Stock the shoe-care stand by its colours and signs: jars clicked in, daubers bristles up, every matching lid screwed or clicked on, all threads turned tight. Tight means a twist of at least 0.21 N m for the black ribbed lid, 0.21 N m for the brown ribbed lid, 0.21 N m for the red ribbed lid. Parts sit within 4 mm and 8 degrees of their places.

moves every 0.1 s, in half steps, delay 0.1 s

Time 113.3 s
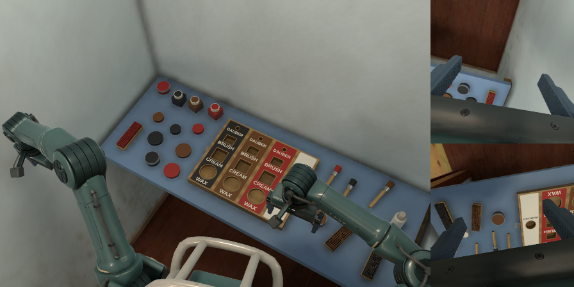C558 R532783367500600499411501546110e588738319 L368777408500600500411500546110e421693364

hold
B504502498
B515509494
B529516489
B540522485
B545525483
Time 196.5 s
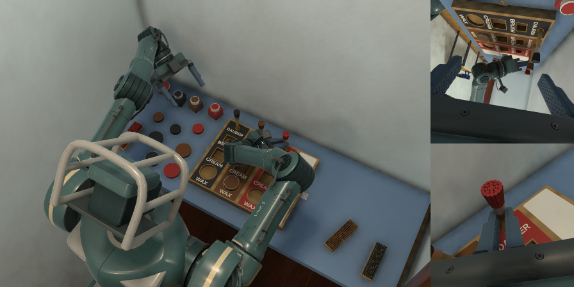C558 R537826454578548541548498412010e532753387 L461795483552562441572506569110e430737444

hold
R502502499500500500516
hold
R500500500
hold
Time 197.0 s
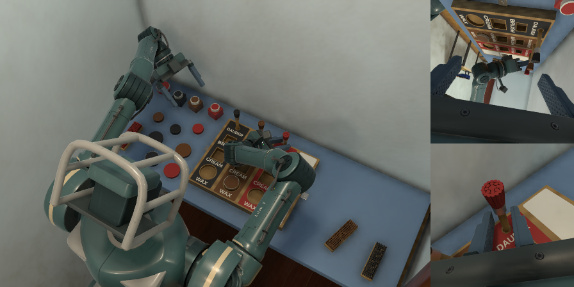C558 R538827454577548541548498412026e532753387 L461795483552562441572506569110e430737444

hold
hold
R483488492
R465476481
R469470479498500501500
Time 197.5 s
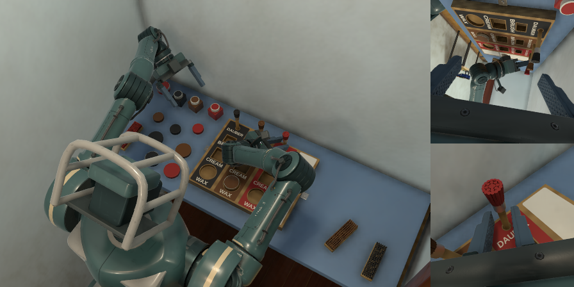C558 R534824452577548542548498412026e532751387 L461795483552562441572506569110e430737444

R488470479495500503500
R516476465487500510500
R538486447480500517529
R552496436475498520500e559466431
R556502431471498522500e565486423
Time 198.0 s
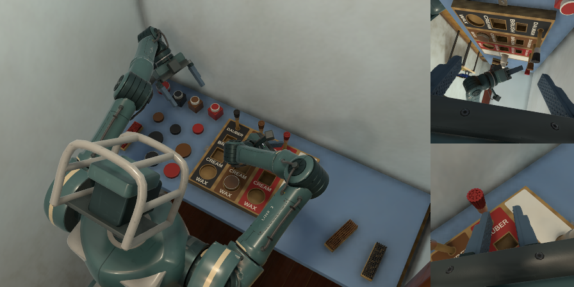C558 R539819440571562534549491414040e542742375 L461795483552562441572506569110e430737444

R557506428470496523500e571504412
R557508428471496525500
R555508429472496524500
R555506429472494524500e545510409
R555506429473494526500e541522410
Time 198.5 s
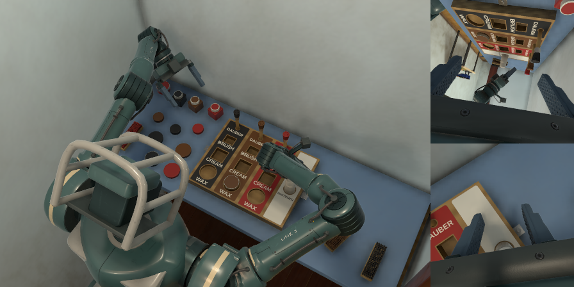C558 R554820420553583517557481420055e558744351 L461795483552562441572506569110e430737444

R555506429473494526500
R557506428473494526500
R555504429476492526500
R554504427477492528500
R554504427477492528500
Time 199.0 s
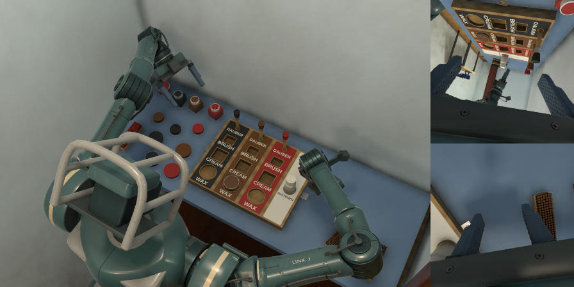C558 R569822400528596499567479429055e564748330 L461795483552562441572506569110e430737444

R553502430477492528500
R553502430477492528500
R552502428478490530500
R554502427478490530500
R554502427480492529500
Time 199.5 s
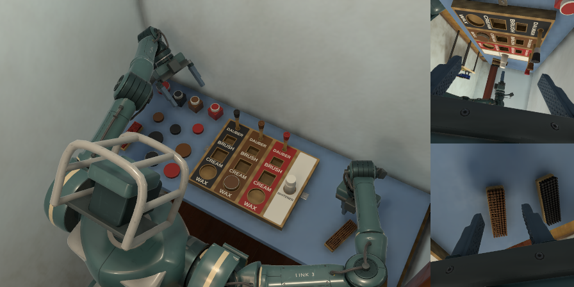C558 R584822380501598480577486438055e565753321 L461795483552562441572506569110e430737444

R553506430481492530500
R552516431482492532500
R548526436484492528500
R534536456490494518500
R519538477495496510500
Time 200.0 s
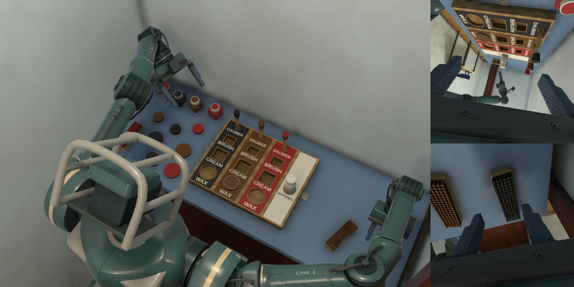C558 R597828363478591465583499445055e566758325 L461795483552562441572506569110e430737444

R506524491
R502508499
hold
hold
hold
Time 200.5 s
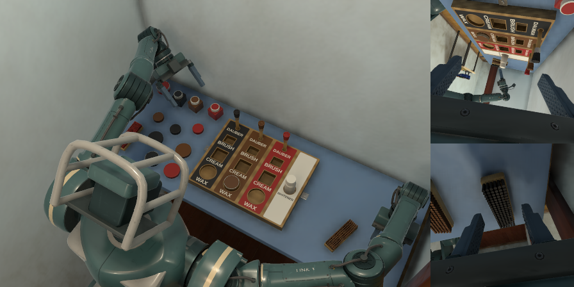C558 R598831362476590464584500445055e566759326 L461795483552562441572506569110e430737444

R498512501
R497524502500498500500
R497536502
R498542501
R500536500
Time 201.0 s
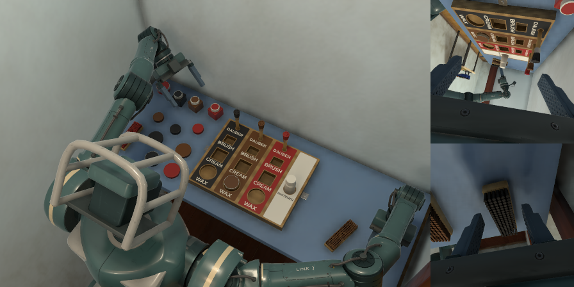C558 R597838363477590464584500446055e566762328 L461795483552562441572506569110e430737444

R500524500
R500512500
hold
R500500500
R500500500499500498467
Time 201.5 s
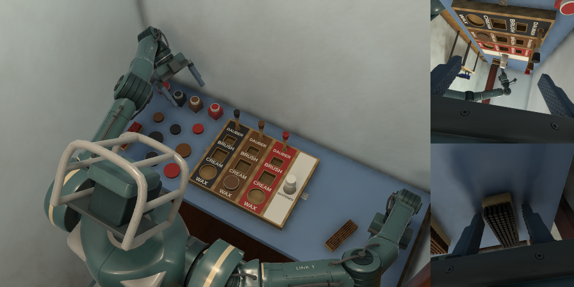C558 R597841363477590464584500446055e566764329 L461795483552562441572506569110e430737444

hold
hold
hold
hold
hold
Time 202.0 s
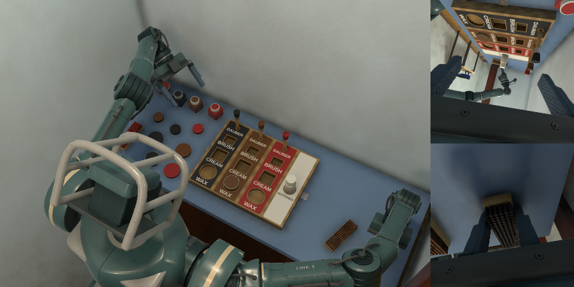C558 R597842363477590463584499446033e566764329 L461795483552562441572506569110e430737444

hold
hold
R498476501
R495450503502500499500
R487428513506500499500
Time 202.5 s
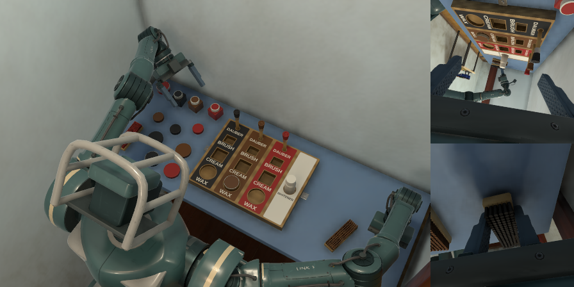C558 R597838363478590464584499446033e566763328 L461795483552562441572506569110e430737444

R477416523510500497500
R463418539514500492500
R448432553517500490500
R437450562521500488500
R433462567524500485500e496482482
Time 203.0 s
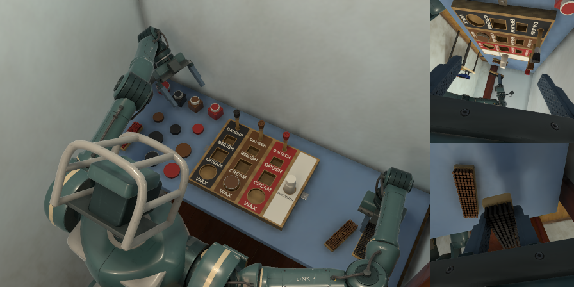C558 R585817375486597478584499446033e565755318 L461795483552562441572506569110e430737444

R430468570526500484500e497482490
R429472571527500486500e497484495
R429474571527500486500
R429474571526500484500
R428472574526500484500
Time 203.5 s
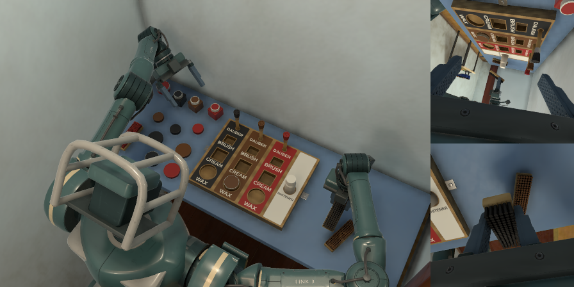C558 R566809394502600502584500446033e564750318 L461795483552562441572506569110e430737444

R428472574526498484500
R429472571527498486500
R430472570528500485500e493474539
R429470571527500483500e489468551
R429470571526500484500e486468558
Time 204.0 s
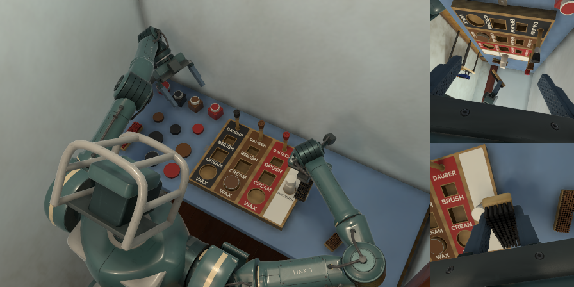C558 R546801414517595527585500447033e563744329 L461795483552562441572506569110e430737444

R429470571526500484500
R429470571526500484500
R429470571526500484500
R428468570527500483500
R428468570527500483500e456470578
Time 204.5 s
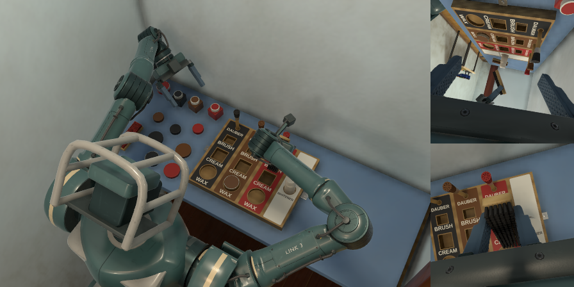C558 R526793434531581549585500447033e555736350 L461795483552562441572506569110e430737444

R428468570526500484500e449470578
R429466571526498484500e443478576
R429466571527498483500e438482575
R428472570527500483500
R427482568526500484500
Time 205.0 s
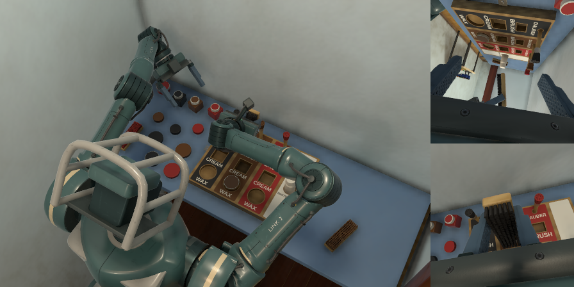C558 R506784454542561567585500447033e539730371 L461795483552562441572506569110e430737444

R432508565524500485500
R439536558522500487500
R457566540517500490500e444540558
R477588521510500494500e463548543
R492600507e482556532
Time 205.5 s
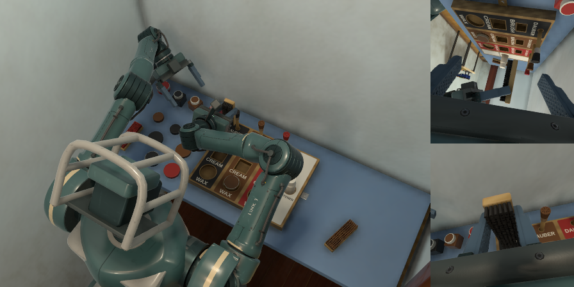C558 R492796467548543576585500447033e522739389 L461795483552562441572506569110e430737444

R498598501e490558525
R499578498e492544517
R500552500e495532510
R502526499
hold
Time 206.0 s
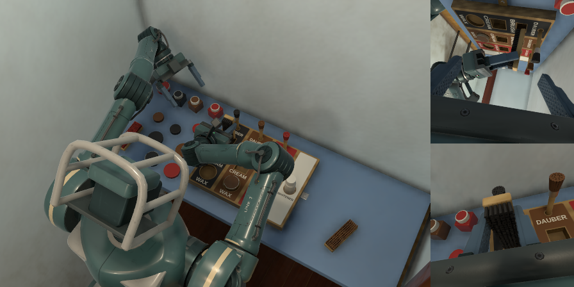C558 R492814467548543577585500447033e520750393 L461795483552562441572506569110e430737444

hold
hold
R500510500500498500500
R499522498498498501500
R498528497
R496526498
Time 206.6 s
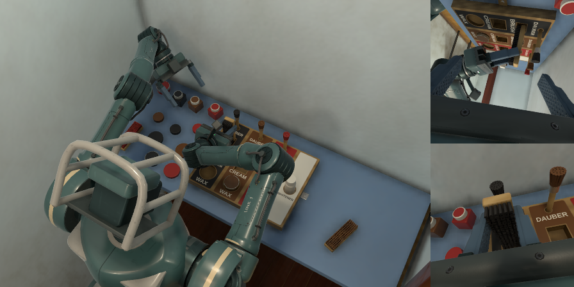C558 R492818467547544577585500448033e520753394 L461795483552562441572506569110e430737444

R498522497
R498516497
hold
hold
R499504498498500501515
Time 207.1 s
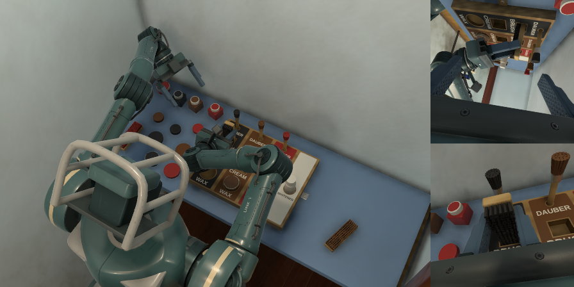C558 R492821467548543577585500447033e519755394 L461795483552562441572506569110e430737444

hold
hold
hold
R500498500
hold
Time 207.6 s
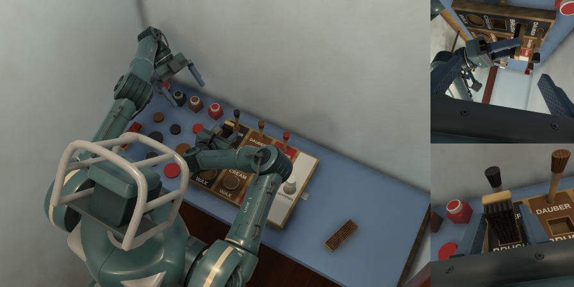C558 R491822466547543577585500447048e519755394 L461795483552562441572506569110e430737444

hold
hold
R489490481
R477478462
R473468456e498472497
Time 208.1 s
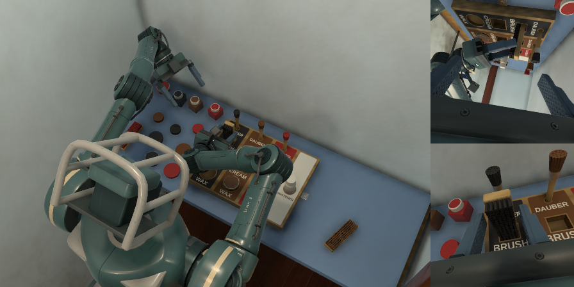C558 R489819462547544577585500448048e520754394 L461795483552562441572506569110e430737444

R480462459498500501500e499466494
R502458464494500506500
R532460464487500513506
R558472458482500520500
R571488447478502525500e594472424
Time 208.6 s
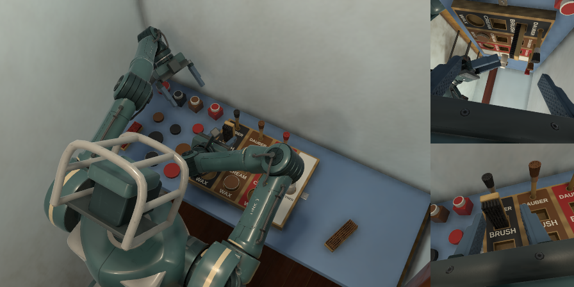C558 R491810452544552573585502448054e525745389 L461795483552562441572506569110e430737444

R577500442474502527500e591478412
R576506440474502527500e586490406
R576508440472504527500e576496402
R576506440472504527500e566496397
R576506440473504526500
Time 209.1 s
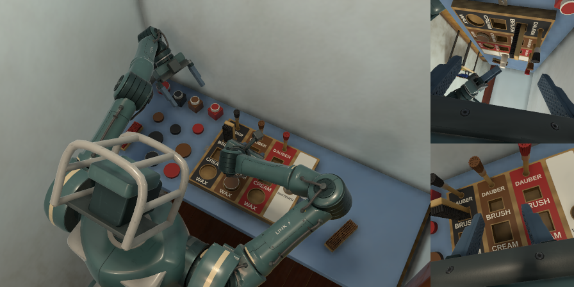C558 R514810434526580554582511443054e553741359 L461795483552562441572506569110e430737444

R576504440473504526500
R578504439471504525500
R578504439471504525500
R575504438471506522500e517514429
R575504438471506522500e511512442
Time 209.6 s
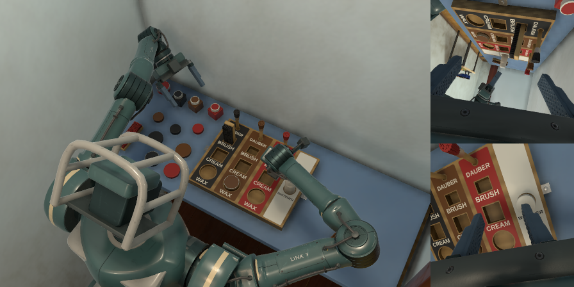C558 R535811417507595530576515436054e563745334 L461795483552562441572506569110e430737444

R575502438470504523500
R576502437470504523500
R574502436469506521500
R574502436468506520500
R576502437468506520500
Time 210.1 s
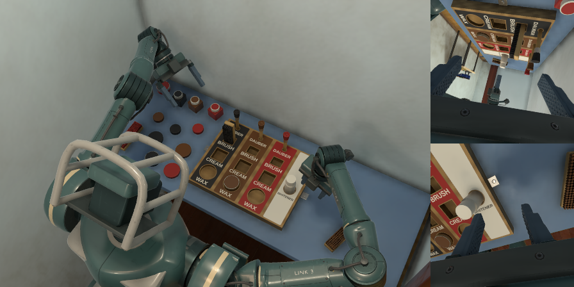C558 R556812400487599502569511429054e564749324 L461795483552562441572506569110e430737444

R576504437468506520500
R575516438469504519500e500504516
R571532443470504516500
R558558453475504513500
R542578465482502509500
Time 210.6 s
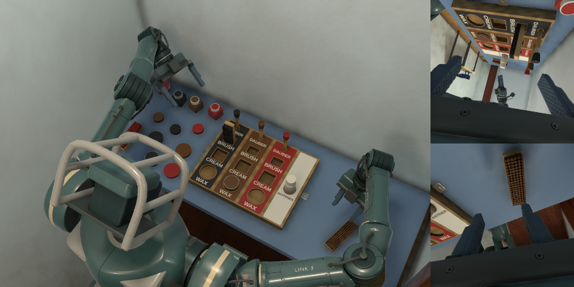C558 R575819384469592477565502424054e565753329 L461795483552562441572506569110e430737444

R524572481489500505500
R509554495496500500500
R502528499
R500508500
hold
